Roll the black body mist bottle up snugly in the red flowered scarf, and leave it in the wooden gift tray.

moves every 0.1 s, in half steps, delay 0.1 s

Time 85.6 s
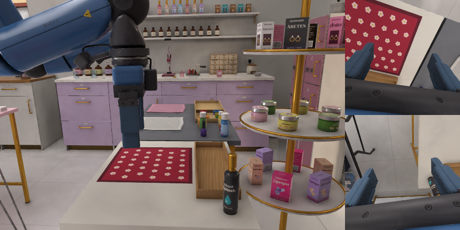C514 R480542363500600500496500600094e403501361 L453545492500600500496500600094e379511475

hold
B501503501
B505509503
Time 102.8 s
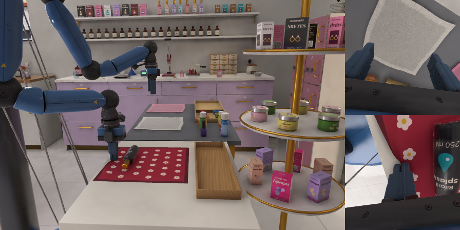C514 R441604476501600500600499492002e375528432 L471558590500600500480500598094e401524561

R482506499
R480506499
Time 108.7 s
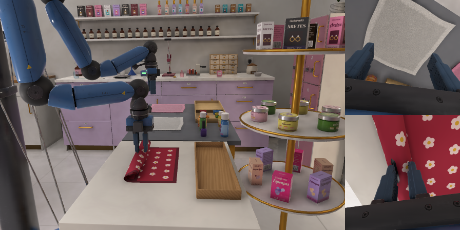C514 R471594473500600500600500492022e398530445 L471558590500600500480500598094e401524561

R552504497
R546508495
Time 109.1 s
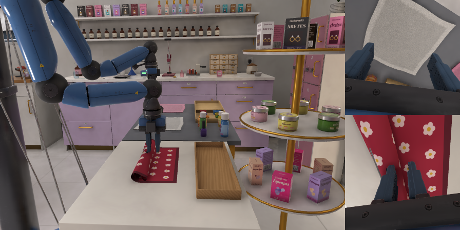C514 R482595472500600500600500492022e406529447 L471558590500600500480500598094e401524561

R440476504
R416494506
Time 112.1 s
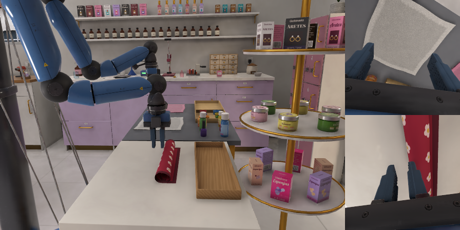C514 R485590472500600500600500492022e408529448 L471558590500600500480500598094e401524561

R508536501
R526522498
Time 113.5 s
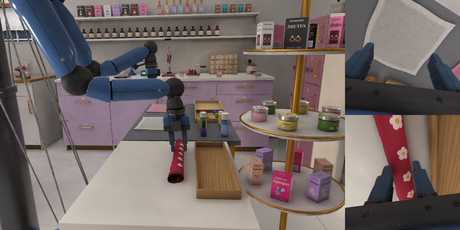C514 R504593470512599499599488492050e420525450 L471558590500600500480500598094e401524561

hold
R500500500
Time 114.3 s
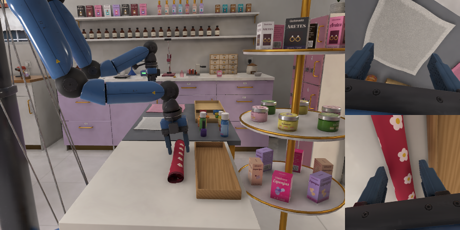C514 R504598471515599498599485492056e420526451 L471558590500600500480500598094e401524561

R500522500
hold
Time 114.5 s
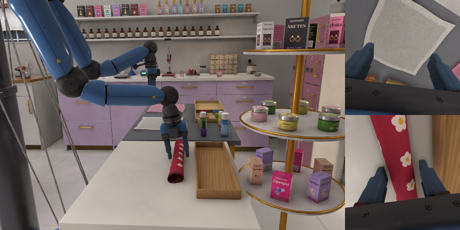C514 R504602471515599498599485492056e420525451 L471558590500600500480500598094e401524561

hold
R498498500502500500474
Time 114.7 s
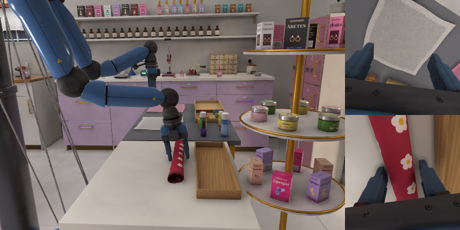C514 R504602471515599498599485492056e420525451 L471558590500600500480500598094e401524561

hold
R500500498
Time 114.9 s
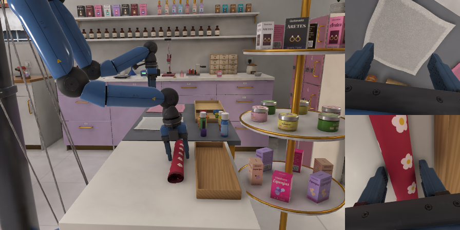C514 R504602471515599499598485492056e420525451 L471558590500600500480500598094e401524561

hold
R500500500
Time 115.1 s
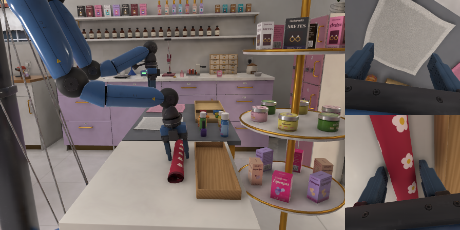C514 R504602471515599499598485492045e420525450 L471558590500600500480500598094e401524561

hold
hold
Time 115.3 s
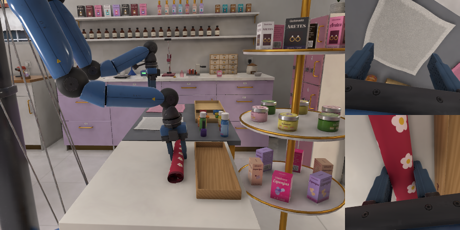C514 R504602471515599499598485492039e420525451 L471558590500600500480500598094e401524561

hold
R500476500
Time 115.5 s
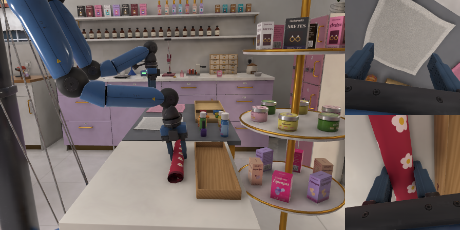C514 R504602471515599499598485492039e420525451 L471558590500600500480500598094e401524561

R504450497
R522440487
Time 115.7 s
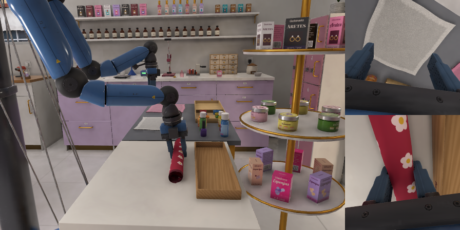C514 R504597470515599499598484492038e419526450 L471558590500600500480500598094e401524561

R545442475
R566454464
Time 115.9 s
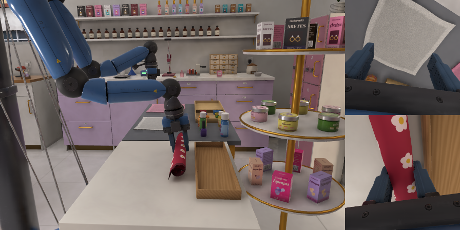C514 R509590468516599499598484492038e423525450 L471558590500600500480500598094e401524561

R577470457
R581480458
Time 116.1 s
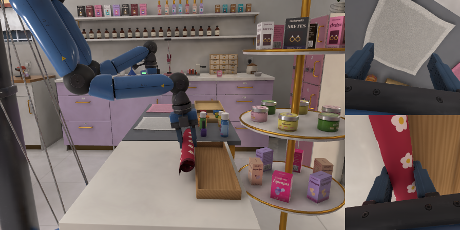C514 R517587463515599499599485492038e430521450 L471558590500600500480500598094e401524561

R580488464
R573504475498500498500
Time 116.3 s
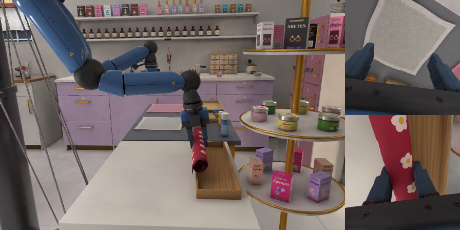C514 R527586459515599499599485492038e439517449 L472558590500600500480500598094e401524561

R567516486
R555522492
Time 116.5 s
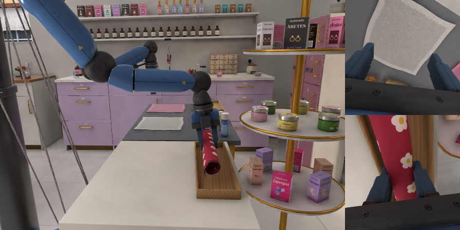C514 R534588457515599498599485492038e448510449 L471558590500600500480500598094e401524561

R546520495
R526514498
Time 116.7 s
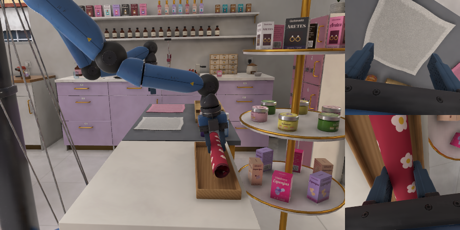C514 R539590457515599498598484492038e456503450 L471558590500600500480500598094e401524561

hold
R498500500
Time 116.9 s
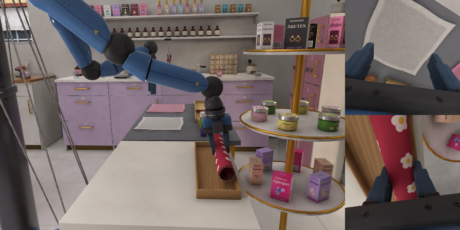C514 R541591457516599498598484492038e459500450 L472558590500600500480500598094e401524561

hold
hold
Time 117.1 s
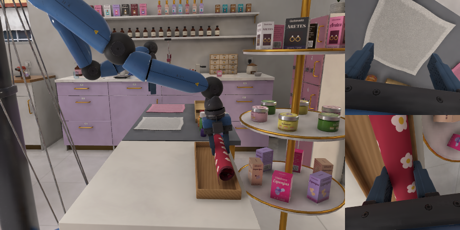C514 R541591457516599498598484492038e459500450 L471558590500600500480500598094e401524561

hold
hold
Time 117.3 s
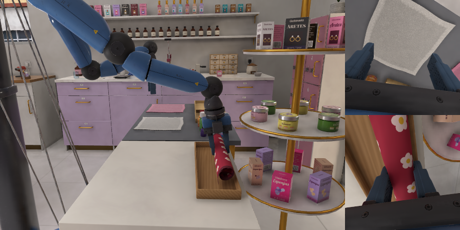C514 R540591457516599498598484492038e459500450 L471558590500600500480500598094e401524561

hold
hold
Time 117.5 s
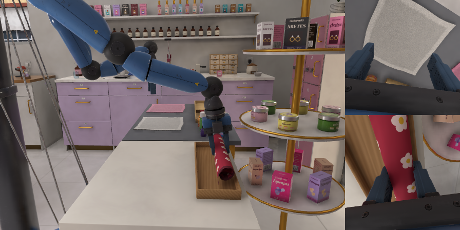C514 R541591457516599498598484492038e459500450 L471558590500600500480500598094e401524561

R492510499
R486522500
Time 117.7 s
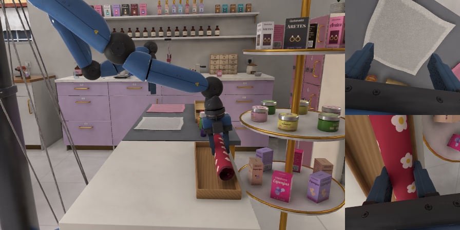C514 R540592457516599498598484492038e459500450 L471558590500600500480500598094e401524561

R484526502
R484524502
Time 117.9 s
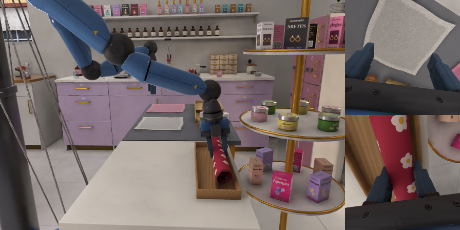C514 R538595457516599498598484492038e458501450 L471558590500600500480500598094e401524561

R480522501
R478520501
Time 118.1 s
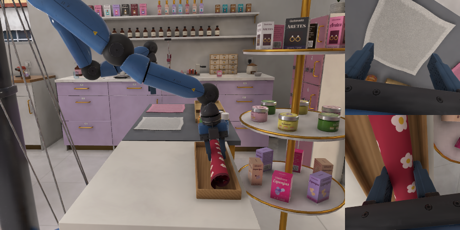C514 R536598457516599498598484492038e457503450 L471558590500600500480500598094e401524561

R480516501
R482510501500500500515
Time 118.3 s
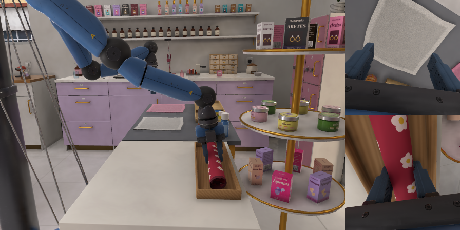C514 R534600457516599498598484492038e454505450 L471558590500600500480500598094e401524561

R488504502
hold
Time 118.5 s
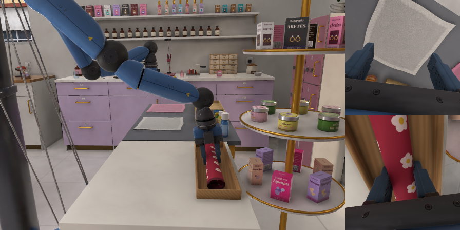C514 R533600457516599498598484492038e452507450 L471558590500600500480500598094e401524561

hold
hold
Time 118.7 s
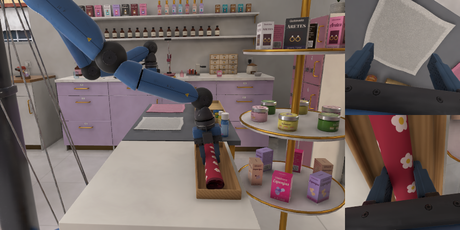C514 R532600457516599498598484492048e452507450 L471558590500600500480500598094e401524561

hold
hold
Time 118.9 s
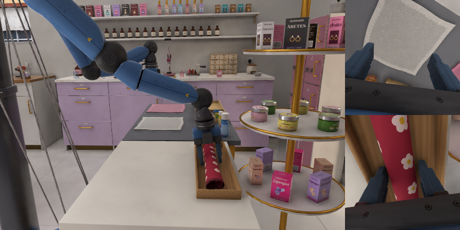C514 R533601457516599498598484492053e452507450 L471558590500600500480500598094e401524561

hold
hold
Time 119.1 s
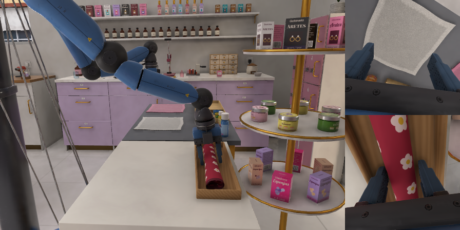C514 R533600457516599498598484492053e452507450 L471558590500600500480500598094e401524561

R498478500
R492454499
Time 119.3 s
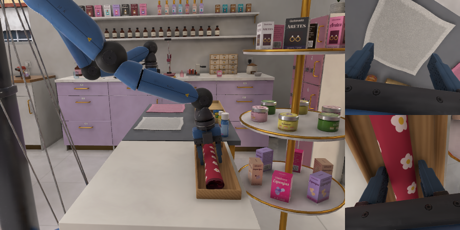C514 R533599457516599498598484492053e451508450 L471558590500600500480500598094e401524561

R480436499
R467428499501500496500
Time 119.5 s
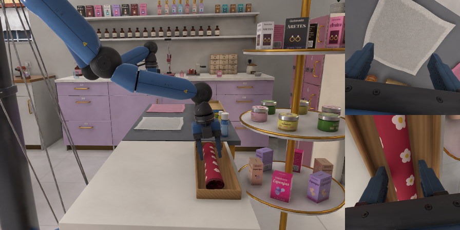C514 R531592457516599498598484492053e445513449 L472558590500600500480500598094e401524561

R447438495501500492500
R428454490499500490500
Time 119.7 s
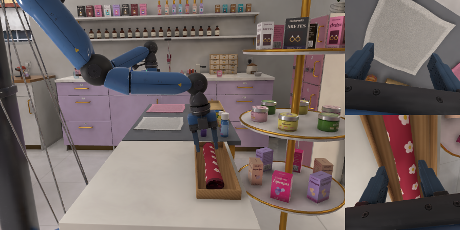C514 R525585457519598499598481492053e435519448 L471558590500600500480500598094e401524561

R422466489498500488500
R424470491498500488500
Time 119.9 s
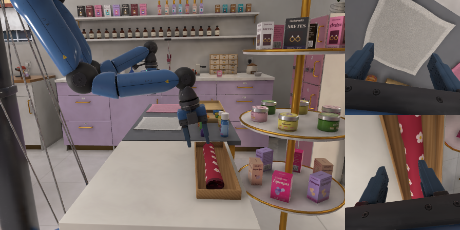C514 R517581456524597498597476492053e424524447 L471558590500600500480500598094e401524561

R436476491499500490500
R453482495499500492500
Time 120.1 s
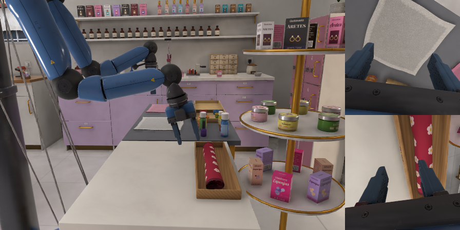C514 R510578455528596498596472492053e414527446 L471558590500600500480500598094e401524561

R473490498
hold
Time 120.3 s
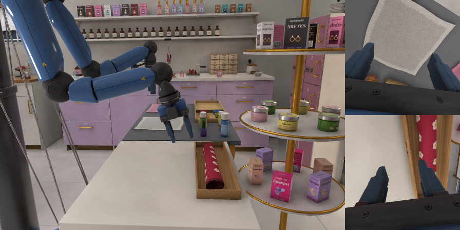C514 R506576454530596498595470492053e410528445 L471558590500600500480500598094e401524561

R500500500
hold
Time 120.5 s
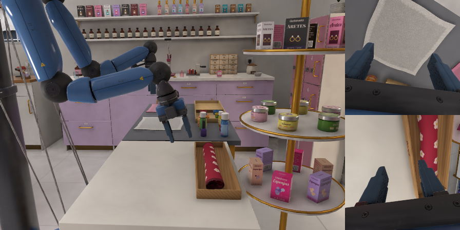C514 R506576454529596498595471492053e410528445 L471558590500600500480500598094e401524561

hold
hold
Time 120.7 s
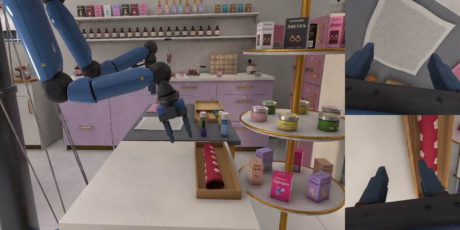C514 R506576454529596498595471492053e410528445 L471558590500600500480500598094e401524561

hold
hold
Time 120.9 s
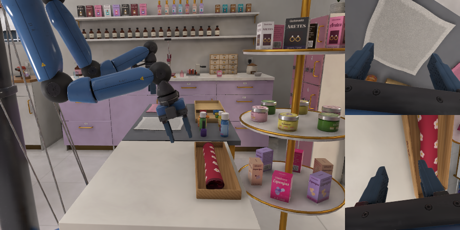C514 R506576454529596498595471492053e410528445 L471558590500600500480500598094e401524561

hold
hold
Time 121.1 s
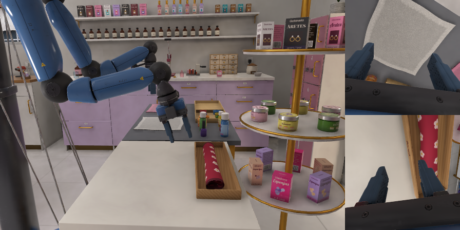C514 R506576454529596498595471492053e410528445 L471558590500600500480500598094e401524561

hold
hold
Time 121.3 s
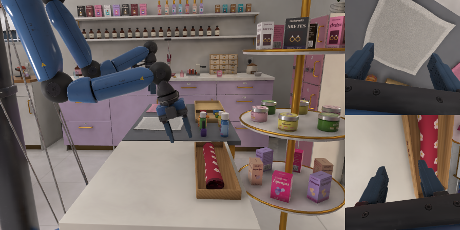C514 R506576454529596498595471492053e410528445 L471558590500600500480500598094e401524561

hold
hold
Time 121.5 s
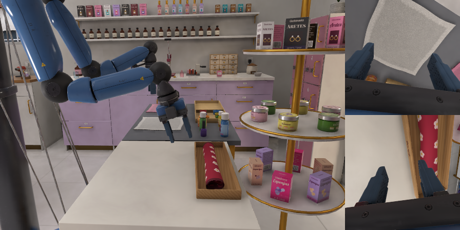C514 R506576454529596498595471492053e410528445 L471558590500600500480500598094e401524561

hold
hold
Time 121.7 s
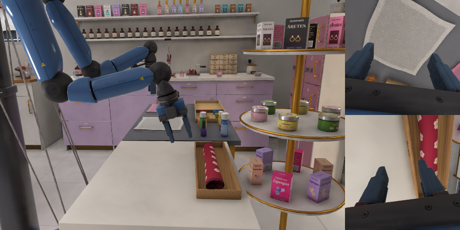C514 R506576454529596498595471492053e410528445 L471558590500600500480500598094e401524561

done
